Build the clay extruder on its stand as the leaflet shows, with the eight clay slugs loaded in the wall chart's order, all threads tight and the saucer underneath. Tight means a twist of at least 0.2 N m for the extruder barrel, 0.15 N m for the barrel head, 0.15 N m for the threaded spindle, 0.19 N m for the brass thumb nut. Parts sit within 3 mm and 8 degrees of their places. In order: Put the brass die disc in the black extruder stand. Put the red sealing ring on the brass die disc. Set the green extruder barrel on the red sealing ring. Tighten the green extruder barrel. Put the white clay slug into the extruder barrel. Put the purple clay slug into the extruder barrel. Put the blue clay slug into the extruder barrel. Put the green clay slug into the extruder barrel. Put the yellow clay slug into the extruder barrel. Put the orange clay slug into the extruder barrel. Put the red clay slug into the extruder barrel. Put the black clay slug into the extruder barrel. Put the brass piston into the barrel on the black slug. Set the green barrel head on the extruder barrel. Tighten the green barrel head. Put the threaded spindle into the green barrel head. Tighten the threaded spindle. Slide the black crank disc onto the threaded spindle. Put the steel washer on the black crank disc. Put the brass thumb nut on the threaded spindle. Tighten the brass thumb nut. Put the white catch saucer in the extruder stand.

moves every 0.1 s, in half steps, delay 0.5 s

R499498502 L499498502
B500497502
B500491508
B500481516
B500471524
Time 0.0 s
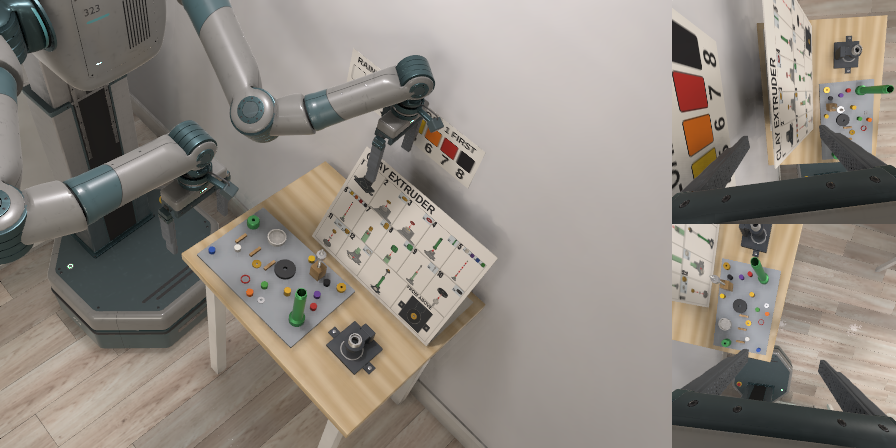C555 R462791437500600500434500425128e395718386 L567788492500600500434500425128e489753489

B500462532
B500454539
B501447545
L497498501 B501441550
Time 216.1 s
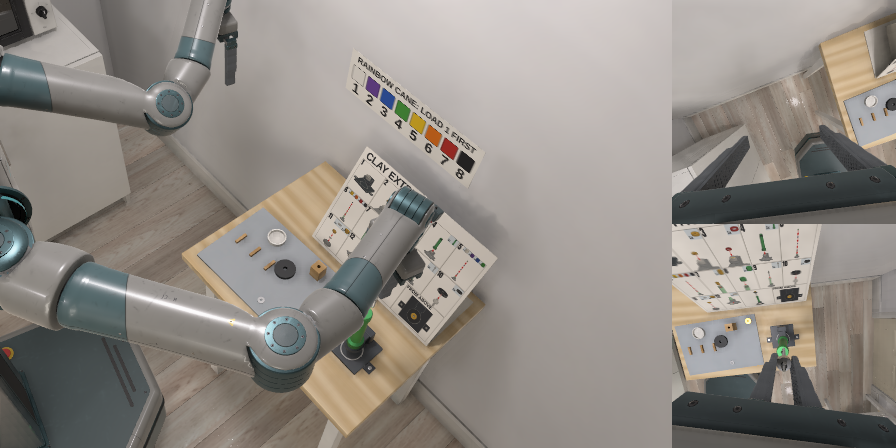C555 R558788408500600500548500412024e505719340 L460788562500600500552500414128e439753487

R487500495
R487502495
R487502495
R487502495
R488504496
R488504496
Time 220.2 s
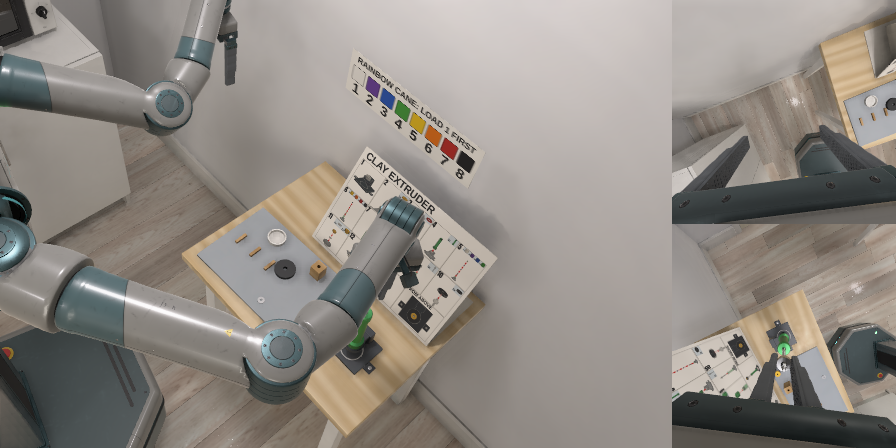C555 R555793406500600500400500503024e504723337 L460788562500600500552500414128e439753487

R497500501501650498500
R497500501500650500500
R497500501500650500500e503500508
R497500501500650500500
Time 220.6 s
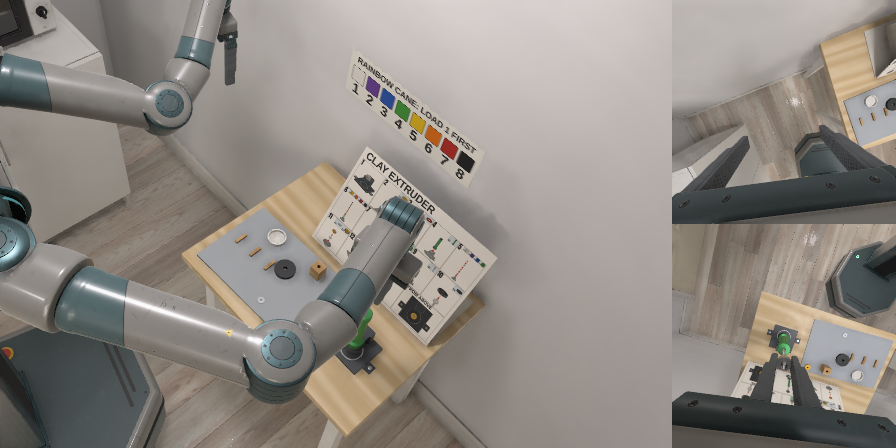C555 R555793406500600500435500576024e504724337 L460788562500600500552500414128e439753487

R497500501498652499500
R497500501498652499500
R497500501498652499500
R498500499500650500500
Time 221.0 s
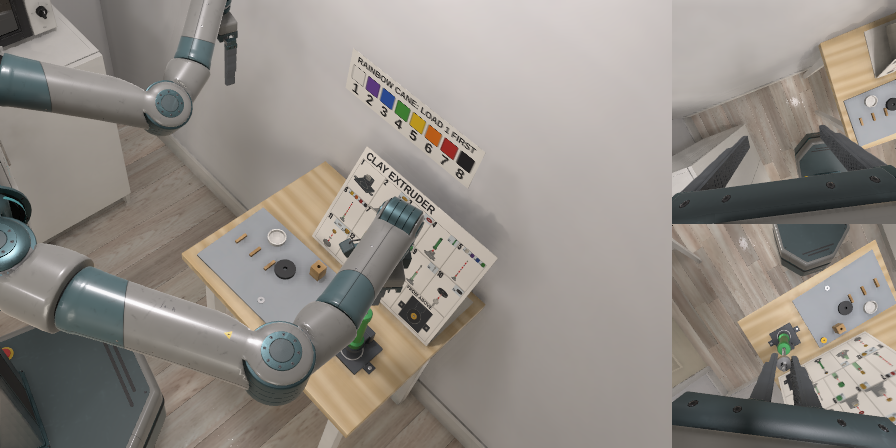C555 R555793406500600500500500600024e504724337 L460788562500600500552500414128e439753487

R498498499500642500500
R498498499500604500500
R497498501500560500500
hold
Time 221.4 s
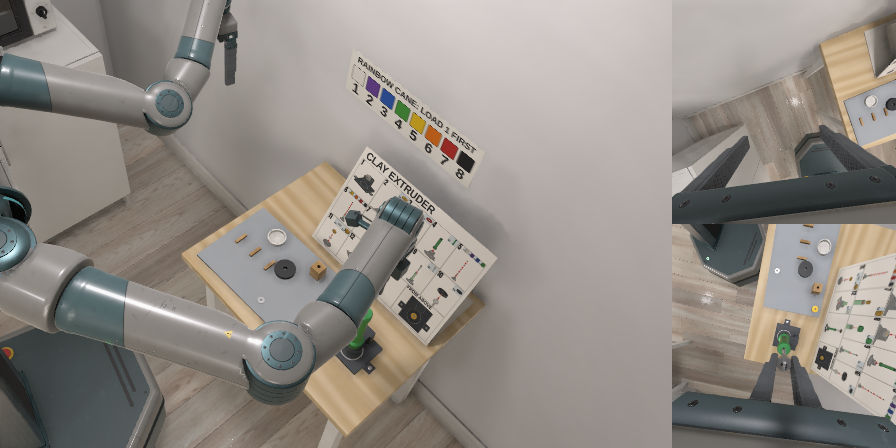C555 R555793406500600500580500559024e504724337 L460788562500600500552500414128e439753487

hold
hold
hold
R497500501500500500510
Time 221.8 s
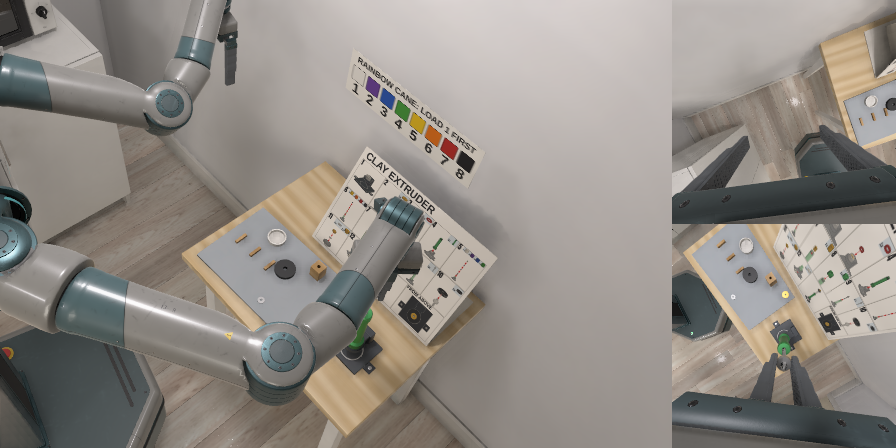C555 R555793406500600500600500497024e504725337 L460788562500600500552500414128e439753487

R497500501500500500508
hold
R496496500
R496496500500476500500
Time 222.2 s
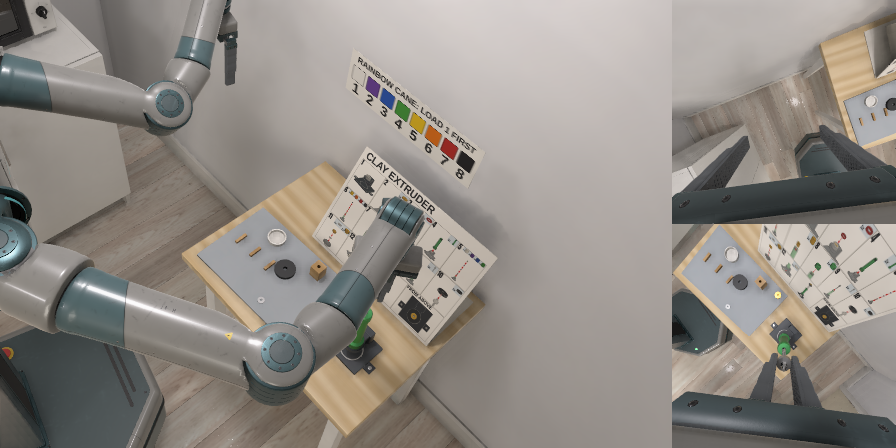C555 R555793406500600500599500487024e504725337 L460788562500600500552500414128e439753487

R496494500500432500500
R497496501500390500500
R497496501500364500500e503492508
R497496501500352500500
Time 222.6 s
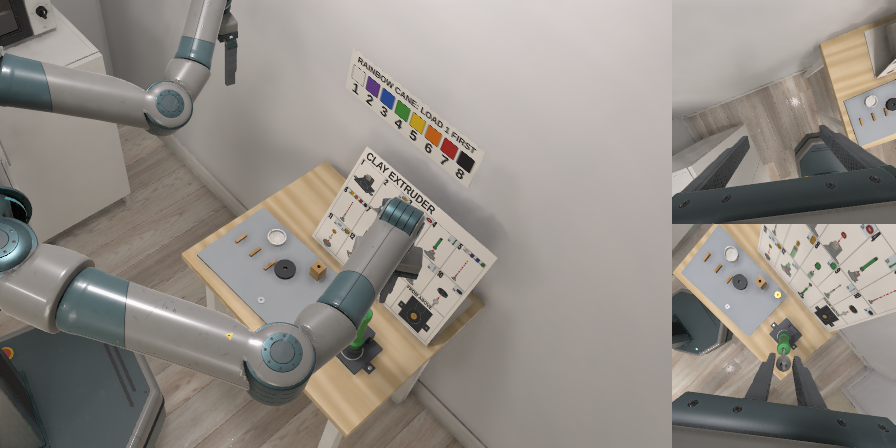C555 R555794406500600500599500487032e504726337 L460788562500600500552500414128e439753487

R497496501501350498500
R496496500501348498500
R496496500500348500500
R496496500500348500500
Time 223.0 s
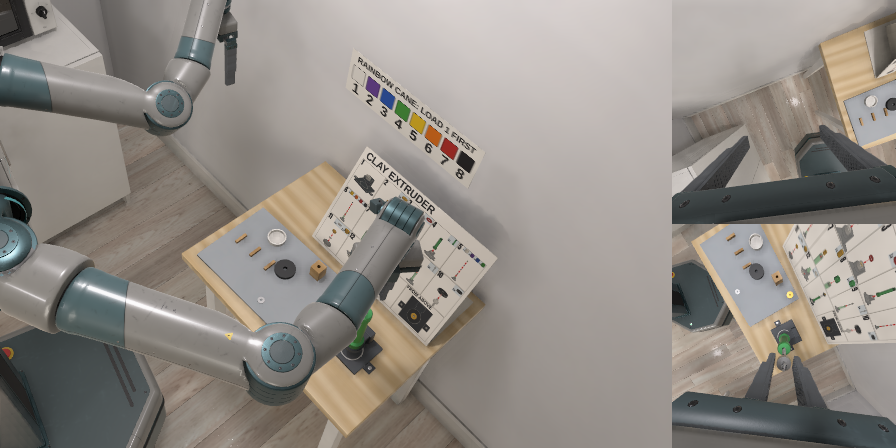C555 R555794406499600500594501533032e504725337 L460788562500600500552500414128e439753487

R497496501500348500500
R497496501500348500500
R497496501500348500500
R497496501500348500500e503494508
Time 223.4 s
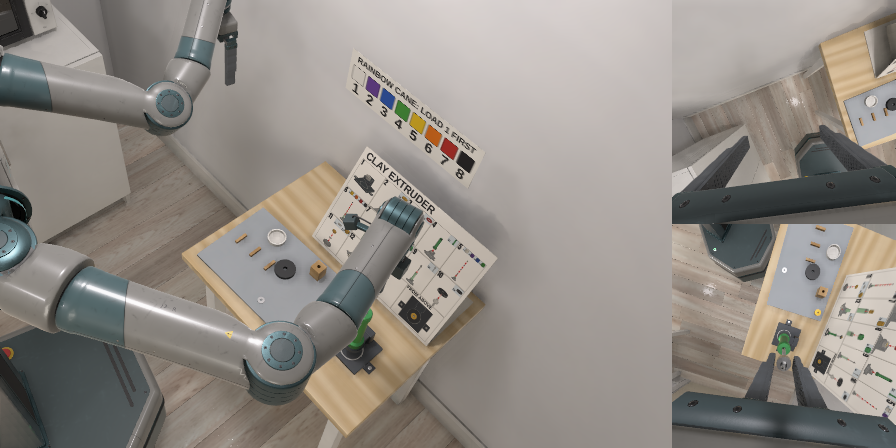C555 R555793406500600500540500592032e504724337 L460788562500600500552500414128e439753487

R497498501500348500500
R497498501500348500500
R496498500500348500500
R496496500500348500500
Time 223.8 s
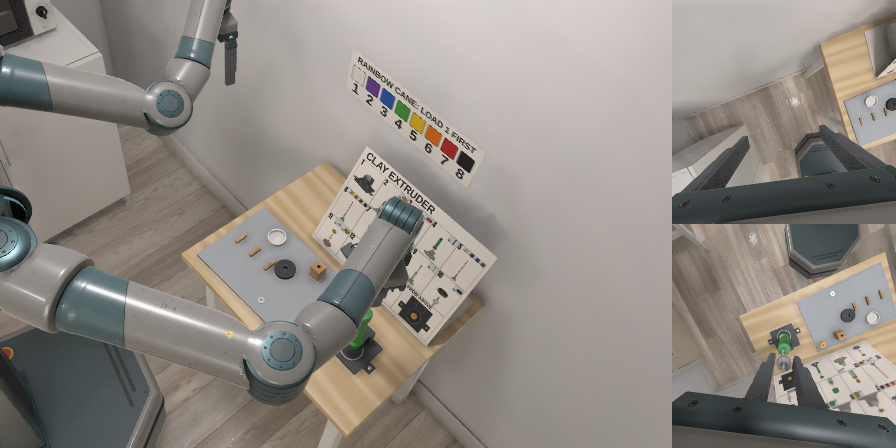C555 R555793406500600500459500591032e504724337 L460788562500600500552500414128e439753487

R497496501500348500500
R497496501500348500500
R497498501499348502500
R497498501499350502500e504496513
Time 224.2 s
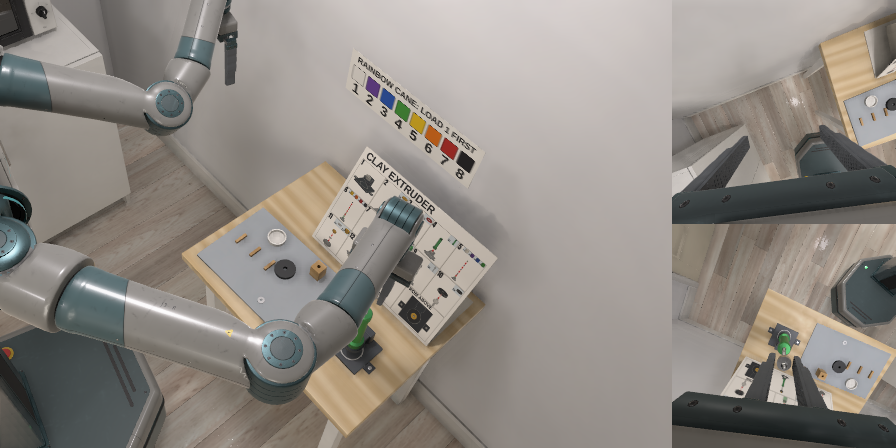C555 R555793406500600500409500541032e504723337 L460788562500600500552500414128e439753487

R497498501500350500500
R497496501500348500500
R496498500500348500500
R496498500500348500500
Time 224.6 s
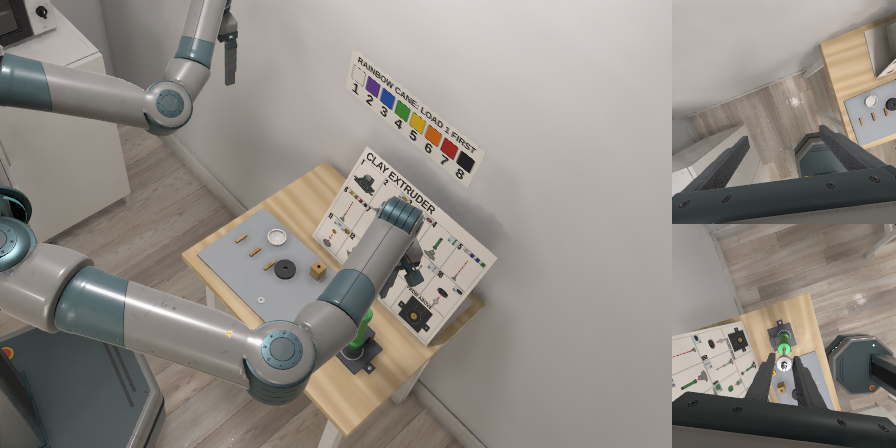C555 R555793406500600500413500451032e504723337 L460788562500600500552500414128e439753487

R496498500500366500500
R497498501500408500500
R497496501500452500486
hold
